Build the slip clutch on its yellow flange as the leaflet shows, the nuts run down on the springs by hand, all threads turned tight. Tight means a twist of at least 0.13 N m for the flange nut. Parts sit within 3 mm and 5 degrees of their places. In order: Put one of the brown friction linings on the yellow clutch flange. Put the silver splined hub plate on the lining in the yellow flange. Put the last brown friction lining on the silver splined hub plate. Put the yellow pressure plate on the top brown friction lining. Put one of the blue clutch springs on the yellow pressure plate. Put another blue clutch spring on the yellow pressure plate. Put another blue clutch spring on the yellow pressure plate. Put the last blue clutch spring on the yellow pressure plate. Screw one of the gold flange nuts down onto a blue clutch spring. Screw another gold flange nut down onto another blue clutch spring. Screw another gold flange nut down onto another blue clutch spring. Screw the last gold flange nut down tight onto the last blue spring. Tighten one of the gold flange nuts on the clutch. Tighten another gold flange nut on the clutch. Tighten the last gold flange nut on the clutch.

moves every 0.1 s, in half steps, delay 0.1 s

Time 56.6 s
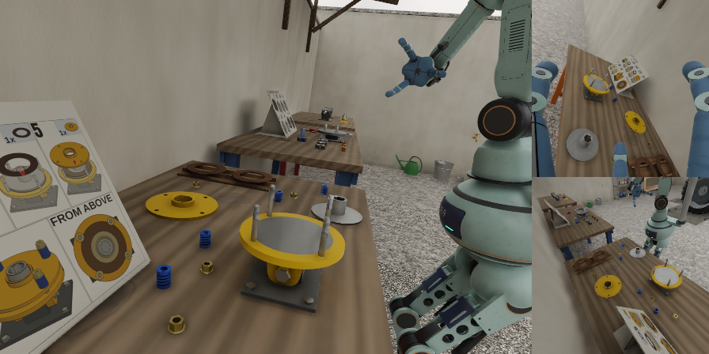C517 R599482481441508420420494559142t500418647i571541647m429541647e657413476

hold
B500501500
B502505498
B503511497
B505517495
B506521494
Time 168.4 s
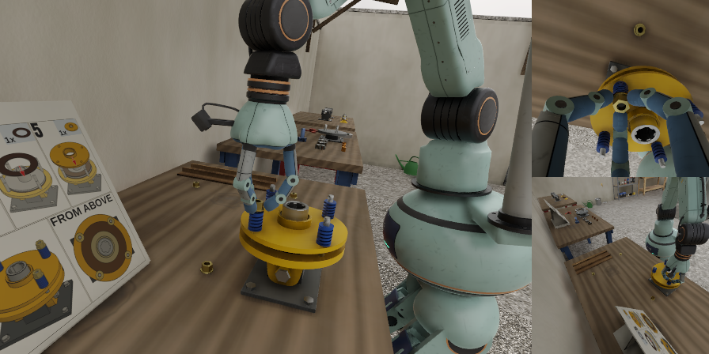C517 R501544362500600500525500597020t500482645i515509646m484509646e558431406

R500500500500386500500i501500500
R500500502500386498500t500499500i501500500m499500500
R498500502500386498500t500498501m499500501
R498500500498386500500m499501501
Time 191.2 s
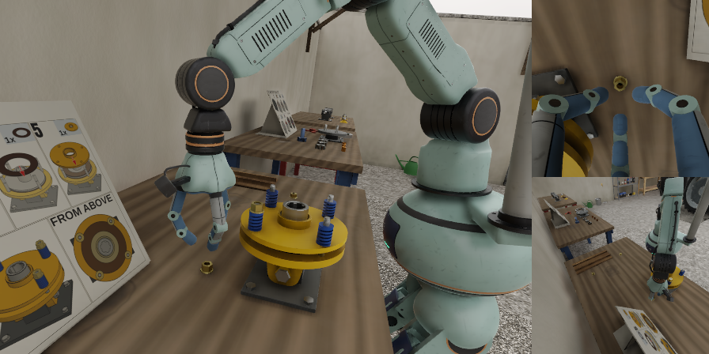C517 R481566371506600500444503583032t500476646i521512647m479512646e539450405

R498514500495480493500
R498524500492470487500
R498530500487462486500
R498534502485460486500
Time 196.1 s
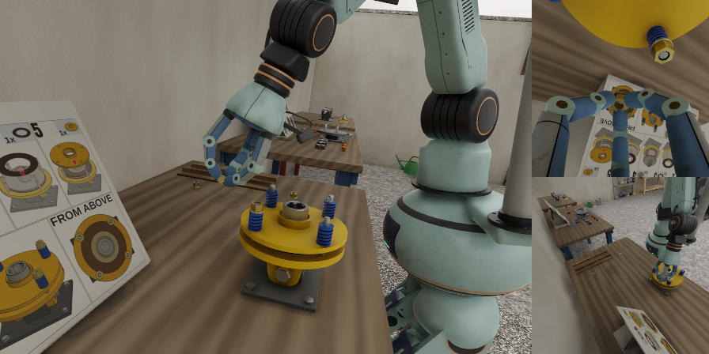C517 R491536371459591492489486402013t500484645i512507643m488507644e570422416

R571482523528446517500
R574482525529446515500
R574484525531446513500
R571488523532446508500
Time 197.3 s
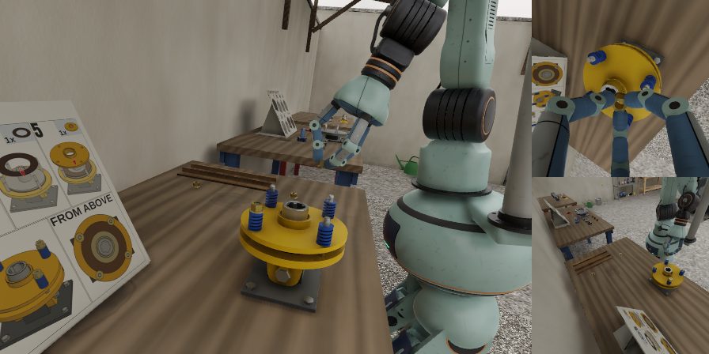C517 R532530383465593496590533472013t500484645i512507643m488507644e597412433

R512508498521446480500
R506512497517450483500
R501512496514460487500
R500510498509474494500
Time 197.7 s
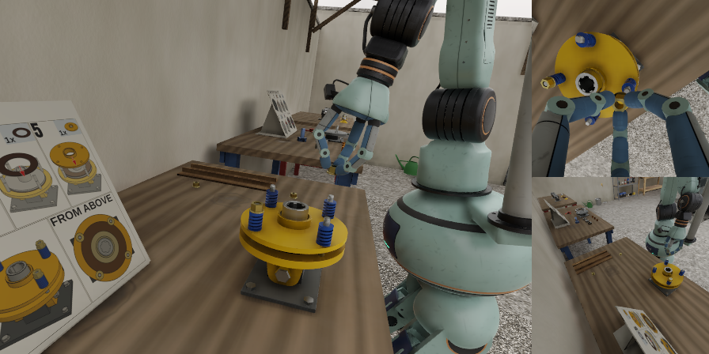C517 R534532382477597499597523510013t500484645i512507643m488507644e594413430

R498506500504486497500
hold
hold
hold
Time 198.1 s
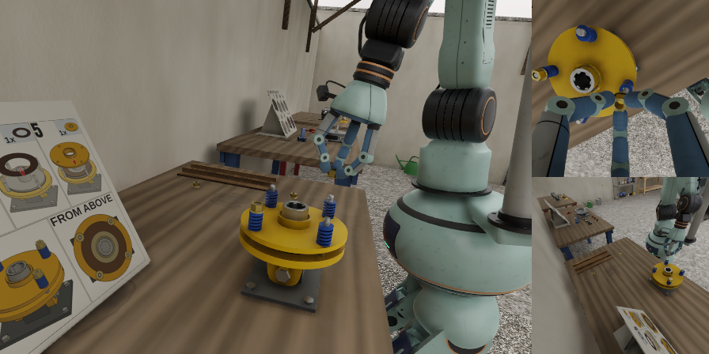C517 R534533382478598499596522516013t500484645i512507643m488507644e593413430

R504516497
R504530497
R502532498500500502500
R502524498
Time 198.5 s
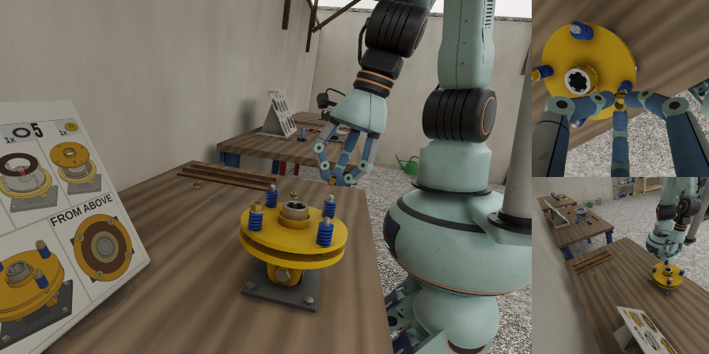C517 R534538382478598499596522516013t500484645i512507643m488507644e590414427

R502520500
R500516502t500506497i493495496
R498514500
R500514500
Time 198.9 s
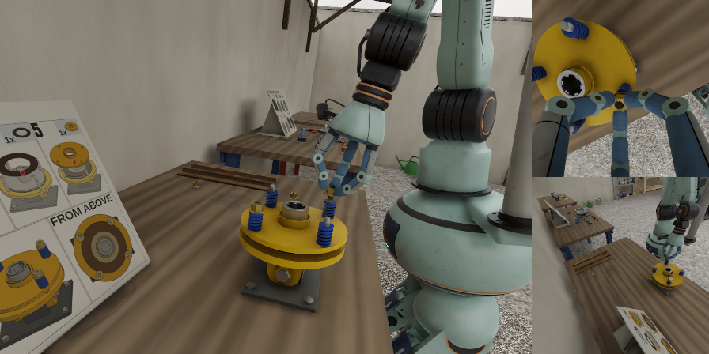C517 R534542382478597499596522516013t500484644i512506643m488507644e587415425

R500510500
hold
Rt500505498i495496497m506497497
Ri494495497m507496497
Rt500504498i495496497m506497497
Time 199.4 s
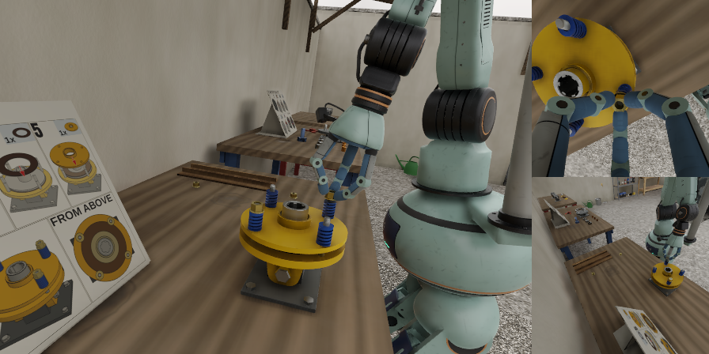C517 R535543382478597499596522516013t500484644i512506644m488507644e587415424

Rt500501499i498499499m502499499
R498500502500500498500t500499500i501500500m499500500
R498500500501500494500
R496500501502500487500
R496500499500498480500m501500500
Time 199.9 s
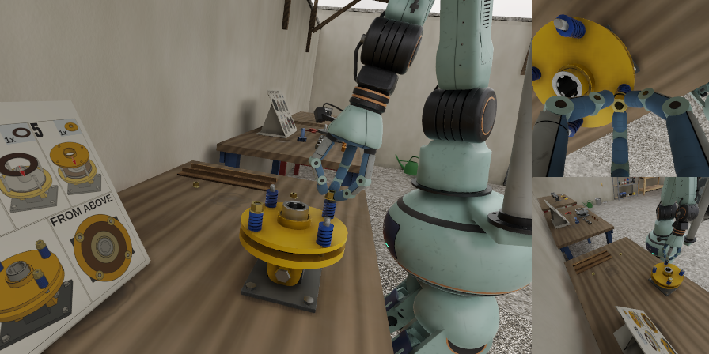C517 R534543382483598500597517516016t500483645i513507644m486508644e585415424

R496498499499498474500i499500500
R498498498500500478500t500501500
R498498498501500484500m502499499
R500500498500500490500i499500499
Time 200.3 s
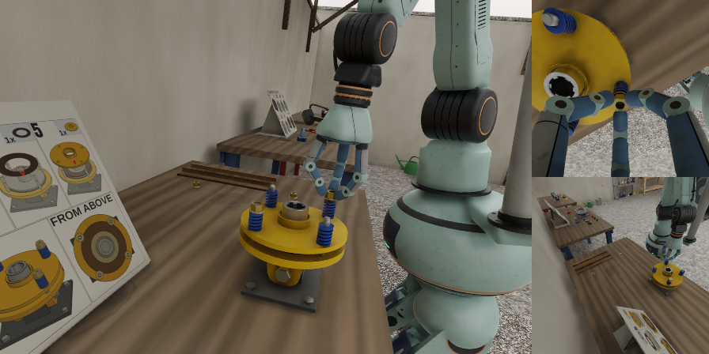C517 R534543382499600500599501517016t500484645i513507644m486508644e581417422

Ri498499499
R500500500
Ri498499499
Rt500497501i502502501m497502502
Rt500501500i498500500m501499500
Rt500504499i494497498m505497498
Rt500506498i492496497m507496497
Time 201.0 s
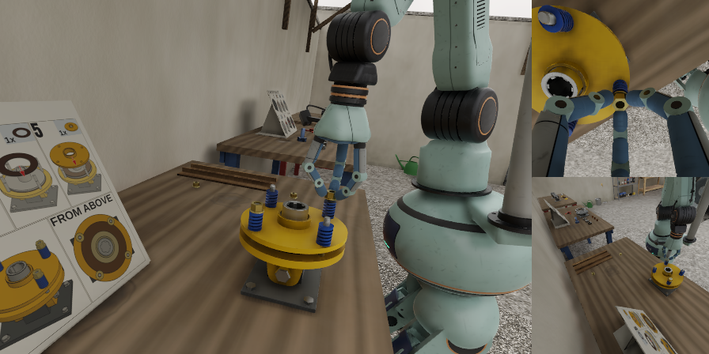C517 R534543382500600500599500517015t500484645i513508644m487507644e580417421

Rt500504499i495497498m505497498
hold
R500500500500506500500
R500500500500546500500i495497497
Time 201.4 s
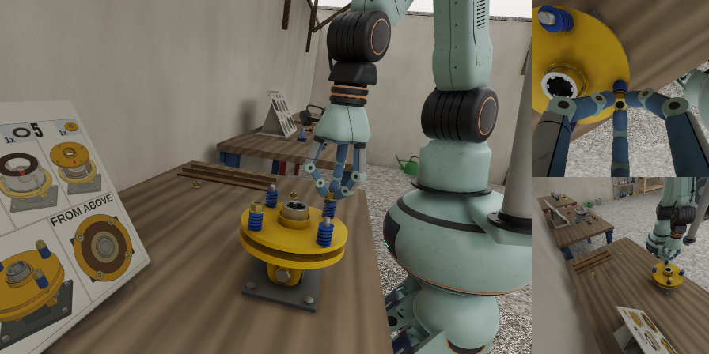C517 R534543382500600500599500515013t500485645i513507645m488507644e580417421

R500500500500590500500t500503498
R500500500500610502500t500504498i493497497m505497497
R500500500502610502500t500505497i492497496m506496496
R500500500502612500500t500506497i491496495m508495495
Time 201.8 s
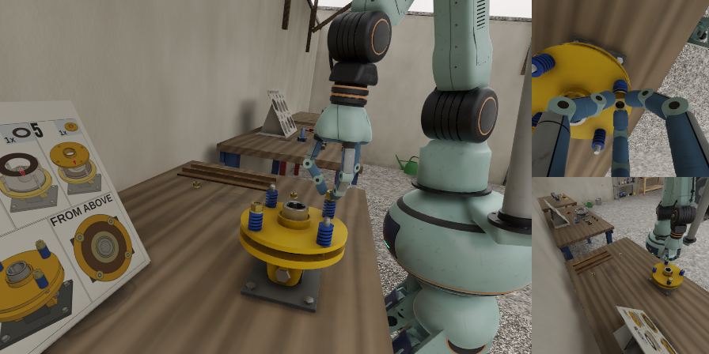C517 R534543382500600500582500443013t500485645i513507644m488507644e580417421

R500500500500612500500
R500500500500614500500m507495496
R500500500500612500500
R500500500500612500500
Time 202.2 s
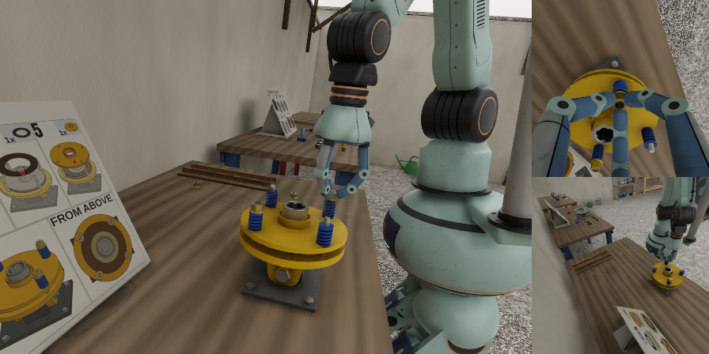C517 R534543382500600500511500401013t500485645i512507644m488507644e580417421

R500500500500610502500
R502500500500610502500
R502500500500612500500
R500500502500612500500
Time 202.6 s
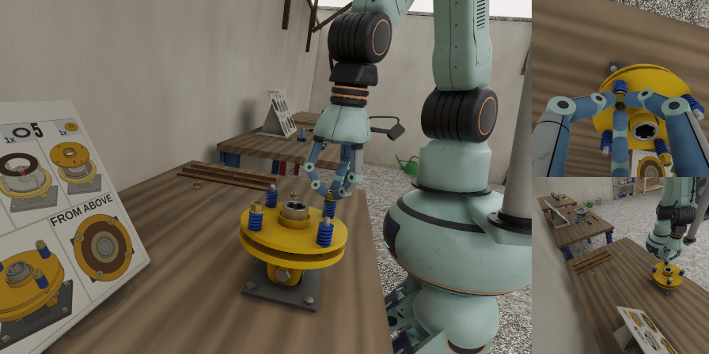C517 R534543382500600500433500426013t500485645i512507644m488507644e580417421

R500500500500612500500
R502498500500612500500
R502500500500612500500
R502500500500614500500i492496496
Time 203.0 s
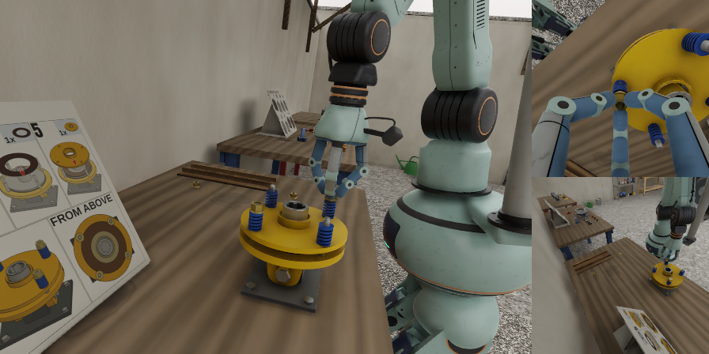C517 R534543382500600500400500501013t500485644i512507644m488507644e580417421

R502498500500614500500
R502500500500612500500
R502500500500612502500
R502500500502614502500
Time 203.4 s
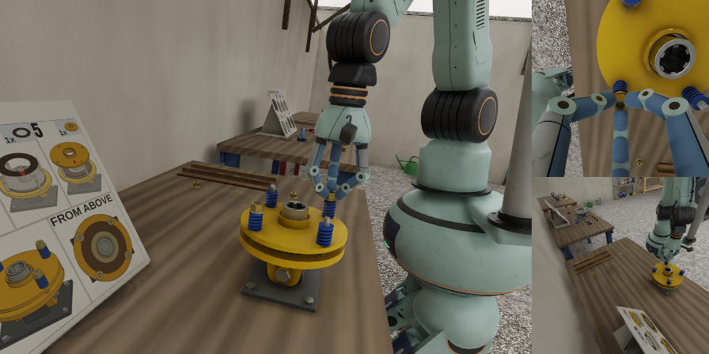C517 R534543382500600500436500577013t500485644i512507644m488507644e580417421

R502500500500612500500
R500500498500612500500m507494496
R500500500500612500500
R500500500500614500500i491496496
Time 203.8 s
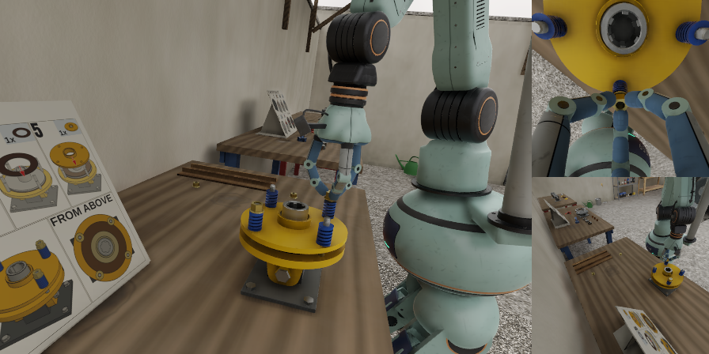C517 R534543382500600500515500599013t500485644i512507644m488507644e580417421

R502500498500606502500
R500500498502566502500
Ri491496495
hold
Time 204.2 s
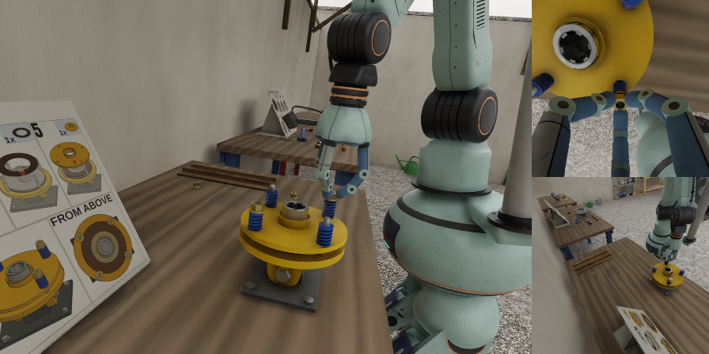C517 R534543382500600500561500579013t500485644i512507644m488507644e580417421

hold
Rt500503499i495498498m504497498
Rt500501500i500500501m501500500
R500500500498474500500t500499500i501500500m499501500
R500500500498428498500m499500500
R500500500500396498500
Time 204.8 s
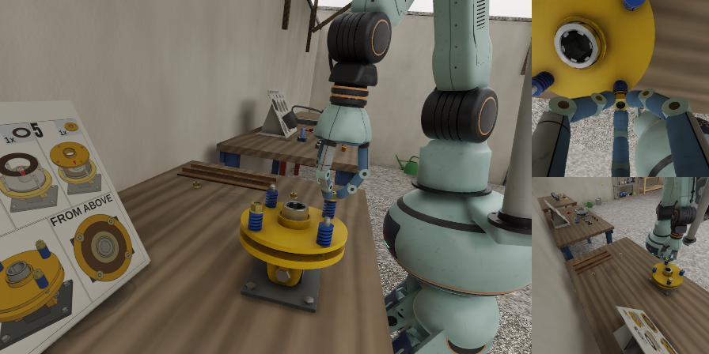C517 R534543382500600500548500588015t500484645i514508645m487508645e580417421

R500500500500386500500
R500500500500386500500
R500500500500386500500m502500499
R500500500500386498500
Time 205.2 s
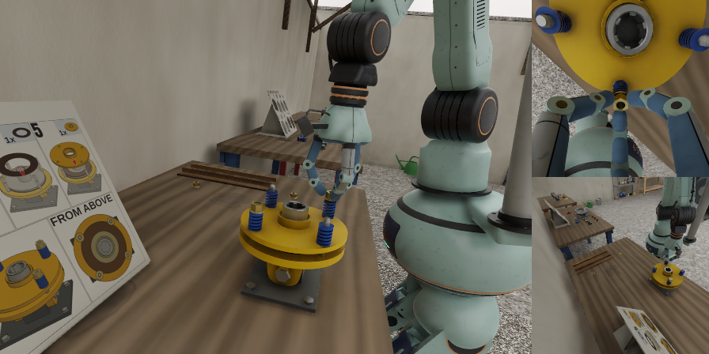C517 R534543382500600500465500594017t500484645i514509645m485508645e580417421

R500500500500386498500m503500499
R500500500500384500500
R500500500500386500500
R500500500500386498500
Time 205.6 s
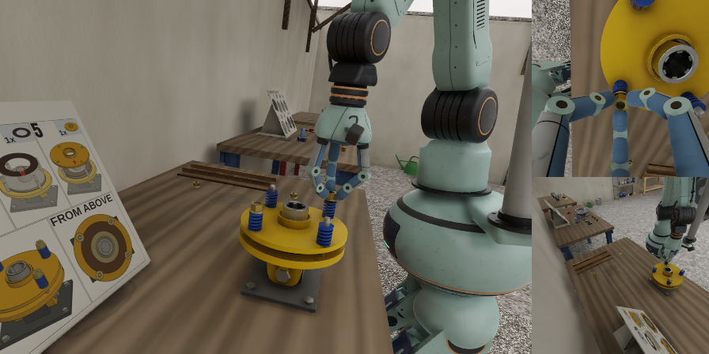C517 R534543382500600500406499534016t500484645i514508645m486508644e580417421

R500500500500384498500i499499500
R500500500500384498500
R500500500500386498500m503500499
R500500498498386500500i498498499
